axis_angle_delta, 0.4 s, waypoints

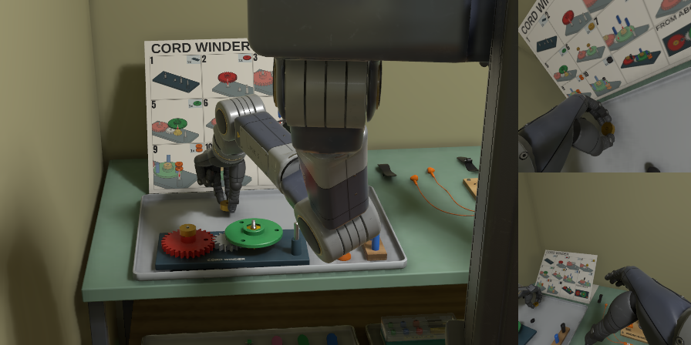R 568 -12 1089, 16 68 -72, 92 15 35, 96, tips 15 -12 123, 21 106 124, 4 106 125, -13 107 122, -28 104 102. L 608 423 831, 4 1 -100, -87 -50 -4, 21, tips 15 -29 124, 24 -64 125, 7 -65 125, -10 -40 59, -21 -39 53. Base. Camera -781 150 1499, 91 14 -40, 15 -99 -1

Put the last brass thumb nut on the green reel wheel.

right position: -0.1 0.0 0.0
left position: -2.4 -1.2 4.9; rotation: 0.01 0.00 1.00 13.0; gripper: 0.6; thumb: 0.1 -1.2 -0.3; index: -0.1 0.7 -0.2; middle: 0.0 0.5 -0.2; ring: -0.1 -0.2 -0.3; little: 0.0 -0.1 -0.2
base: 0.0 0.0 0.0
